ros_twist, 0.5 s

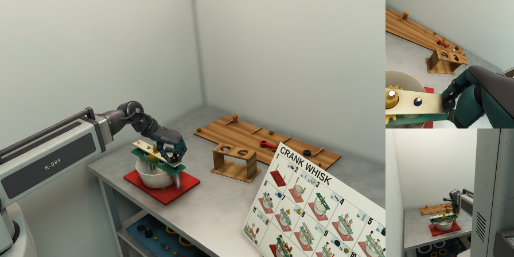R 640 112 1009, 0 0 -100, 95 -32 0, 15, tips 2 31 120, 25 56 121, 2 66 124, -8 29 72, -16 30 62. Base. Camera 175 -913 1701, 42 78 -47, 84 -53 -11

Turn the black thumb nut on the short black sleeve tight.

twist: {linear: {x: -0.002, y: 0.005, z: 0.000}, angular: {x: 0.02, y: 0.00, z: 0.63}}
gripper: {position: 0.001}
thumb: {thumb_x: -0.003, thumb_y: -0.014, thumb_z: 0.009}
index: {index_x: 0.001, index_y: 0.003, index_z: 0.002}
middle: {middle_x: 0.000, middle_y: 0.011, middle_z: 0.005}
ring: {ring_x: 0.000, ring_y: -0.003, ring_z: -0.009}
little: {little_x: -0.002, little_y: 0.002, little_z: -0.006}
cmd_vel: {linear: {x: 0.000, y: 0.000}, angular: {z: -0.002}}
